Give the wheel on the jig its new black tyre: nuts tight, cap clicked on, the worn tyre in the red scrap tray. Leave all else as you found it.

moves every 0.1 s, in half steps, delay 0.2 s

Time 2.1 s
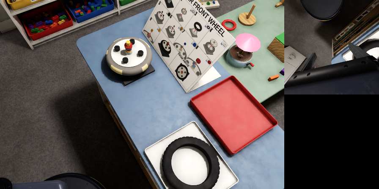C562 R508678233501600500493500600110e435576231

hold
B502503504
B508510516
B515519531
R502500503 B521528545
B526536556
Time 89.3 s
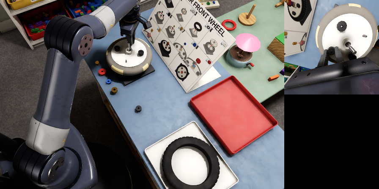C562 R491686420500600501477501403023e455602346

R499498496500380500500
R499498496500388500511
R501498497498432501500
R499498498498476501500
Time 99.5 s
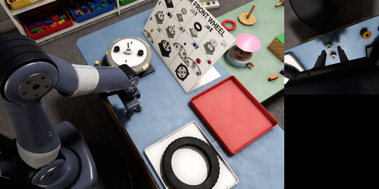C562 R489698343501600500457500590038e447576305

R517460594500594500500
R518462596500596500500
R518466593500594500500
R520468595500596500500
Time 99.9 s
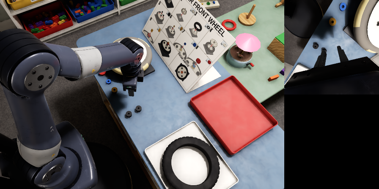C562 R492689359500600500508500600038e448578310

R520470595502594499500
R520476595502592499500
R518482593502588499500
R516496585500570500500
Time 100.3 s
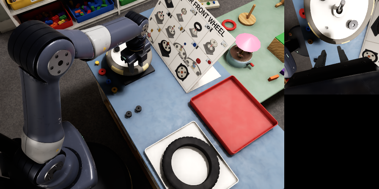C562 R497681383500600499577500564038e452584321

R512510569500546500500
R509526542502524499500
R503534515
R501530502
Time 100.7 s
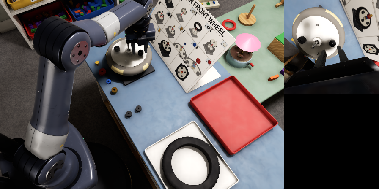C562 R500679400500600499598500520038e457593334

R501520497
R501508497
hold
hold
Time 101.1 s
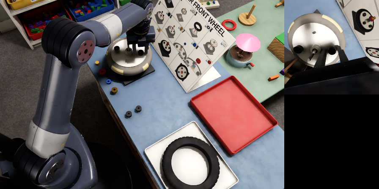C562 R501686404500600500599500514038e459596337

hold
hold
R499498496
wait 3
R501498497500502500461
hold
R501498497
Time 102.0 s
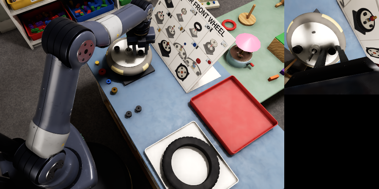C562 R501687403500600500599500514038e459596337

hold
hold
hold
R499498498500472500500
R499498498501426502500
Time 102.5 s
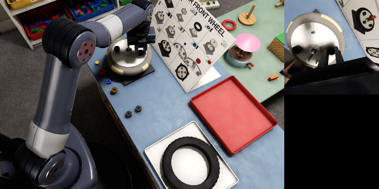C562 R501687403500600500599500513022e459596337

R499498498501392502500
R498498497501382502500
R498498497501382502500
R498498497501382502500
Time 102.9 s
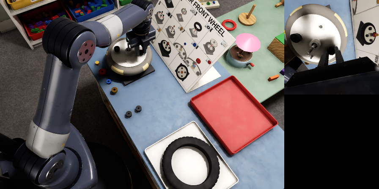C562 R501687404500600500588500547022e459596337

R498498497501380502500
R498498497501380502500
R498498497501382502500
R498498497501382502500
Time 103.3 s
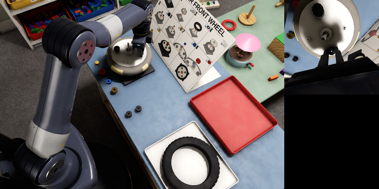C562 R501687403501600500509500600022e459596337

R498498497501380502500
R498498497501382502500
R499498498501382502500
R499498498501382502500
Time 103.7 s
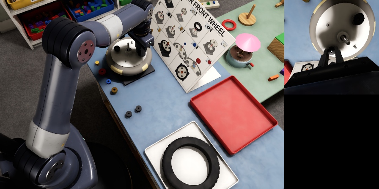C562 R501687403500600500436500577022e459596337

R499498498501380502500
R501498497501382502500
R501498497503382501500
R501496497503384501500
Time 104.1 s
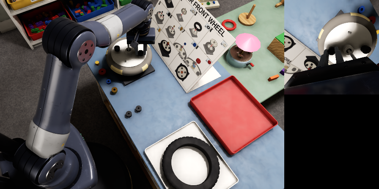C562 R501687404500600500401500488022e459596337

R501496497500380500500
R501496497500382500500
R501496497503382501500
R501498497503380501500
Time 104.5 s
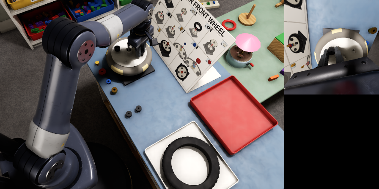C562 R501687404500600500446500416022e459596337

R501496497500380500500
R501496497500382500500
R501498497502410499512
R501498497502454499500
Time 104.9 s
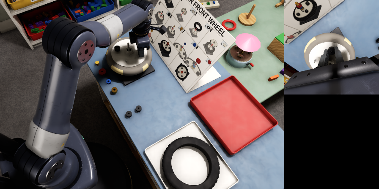C562 R501687403500600500532500405022e459596337

R499498498500488500500
hold
R498498497500528500500
R499498496500574500500
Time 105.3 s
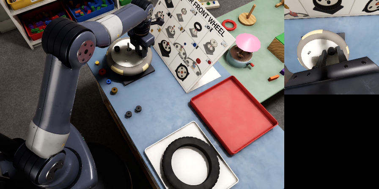C562 R501686403501600500568500426034e459596337

R501498497500608500500
R499498498500618500500
R499498498500620500500
R499498498500620500500
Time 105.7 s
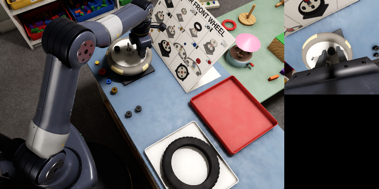C562 R501686403500600500528500404034e459596337

R501498497498618501500
R501498497498622501500
R501498497499620498500
R498498497499620498500
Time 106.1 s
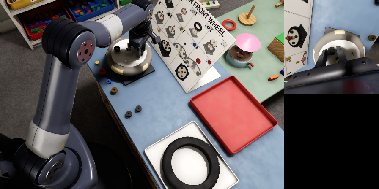C562 R501686404500600500443500418034e459596337

R498498497500618500500
R499498498500618500500
R501498497500618500500
R501498497500618500500
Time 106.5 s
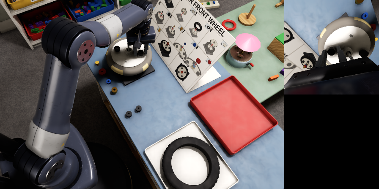C562 R501686403500600500400500494034e459596337

R501498497500620500500
R499498498500620500500
R499498498498620501500
R499498498498618501500
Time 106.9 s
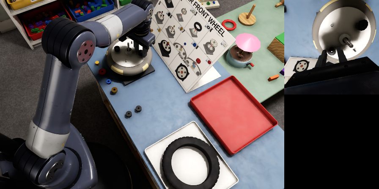C562 R501686403500600500431500573034e459596337

R501500497499618498500
R501498497499620498500
R498498497500620500500
R498498497500618500500
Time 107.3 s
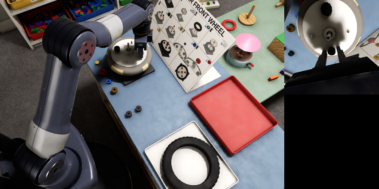C562 R501686403500600500514500599034e459596337

R501498497499620498500
R501498497499618498500
R499498498500592500466
R499498498500544500500
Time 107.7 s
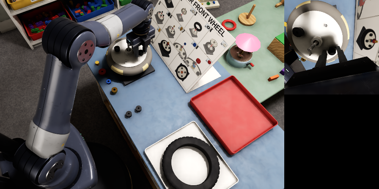C562 R501686403500600500586500551034e459596337

R501498497500510500500
hold
hold
hold
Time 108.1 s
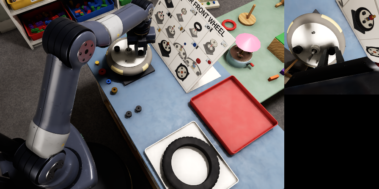C562 R501686403500600500599500512024e459596337

R499498498502474499500
R499498498502426499500
R499498498501394502500
R501500497501382502500
R499498496503382501500
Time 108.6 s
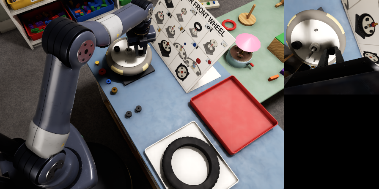C562 R501686403500600500593500536023e459596337

R498498497503382501500
R498498497501380502500
R499498498500380500500
R499498498501380502500
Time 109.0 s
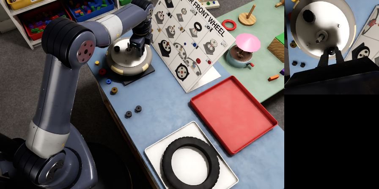C562 R501686403500600500542500591023e459596337

R499498498501380502500
R499498498501382502500
R498498497501382502500
R498498497501382502500
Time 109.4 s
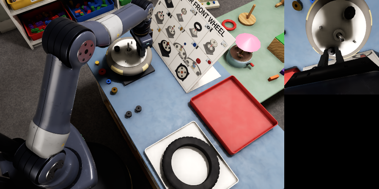C562 R501686403500600500446500584023e459596337

R498498497501382502500
R498498497501380502500
R498498497501380502500
R499498498499382503500
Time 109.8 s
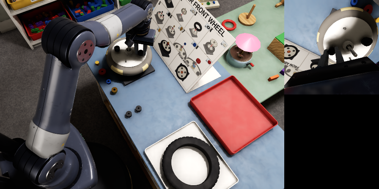C562 R501686403501600500401501511023e458596337

R501498497499380503500
R501498497501378502500
R499498496501380502500
R498498497500380500500
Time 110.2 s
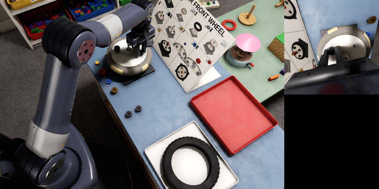C562 R501686404500600500428500430023e459596337

R501498497500382500500
R501498497500382500500
R501498497500380500500
R499498496500408500511
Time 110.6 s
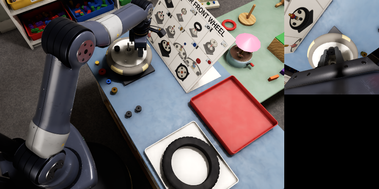C562 R501686404500600500510500400023e459596337

R501498497500456500500
R499498498
hold
hold
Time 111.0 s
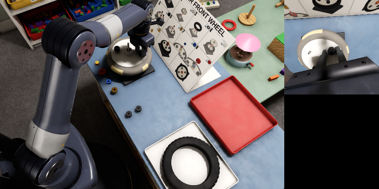C562 R501686403500600500568500426034e459596337

hold
R501498497500550500500
R501498497500598500500
R501498497500616500500
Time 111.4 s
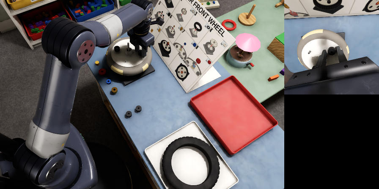C562 R501686403500600500564500424034e459596337

R499498498500620500500
R499498498500622500500
R499498498499622498500
R499498496497620499500
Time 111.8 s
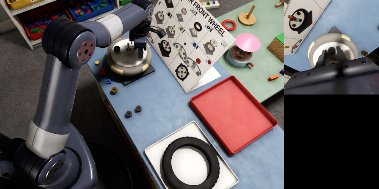C562 R501686404500600500484500401034e459596337

R499498496498620501500
R501500497500620500500
R499500498500622500500
R499498498500618500500
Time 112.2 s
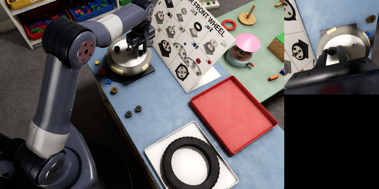C562 R501686403500600500413500451034e459596337

R501498497499618498500
R501498497499618498500
R499498498500618500500
R499498498500618500500
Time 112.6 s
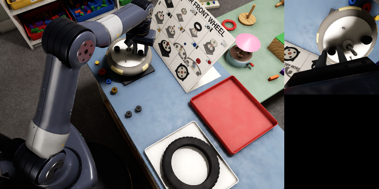C562 R501686403500600500407500537034e459596337

R501498497500618500500
R499498498500620500500
R498498497500622500500
R498498497500618500500
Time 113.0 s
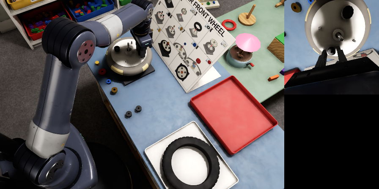C562 R501686403500600500470500595034e459596337

R501498497500616500500
R501498497500618500500
R501498497500620500500
R499498498499620498500
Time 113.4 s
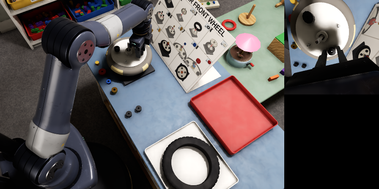C562 R501686403500600500555500584034e459596337

R499498498499612498466
R499498498500572500500
hold
hold
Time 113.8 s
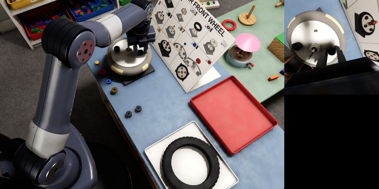C562 R501686404500600500597500523030e459596337

R501498497500492500500
R501498497500450500500
R501498497501406502500
R499498498501384502500
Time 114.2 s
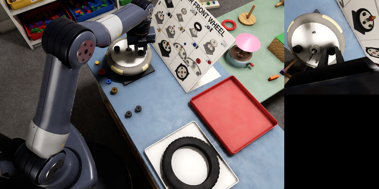C562 R501686403500600500598500518024e459596337

R499498498501380502500
R499498498500382500500
R498498497501380502500
R499498496501380502500
